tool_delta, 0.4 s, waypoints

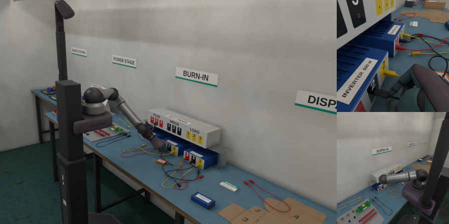R 22 856 1811, 42 82 38, 68 0 -73, 0, tips 14 40 123, 16 57 126, 7 44 68, -10 41 59, -22 41 52. Base. Camera 887, 2 29 96, 100 -5 0

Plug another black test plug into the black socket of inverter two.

R500497487501501499517t501485502i498514499m499499506r500499507l501498507 B501500500
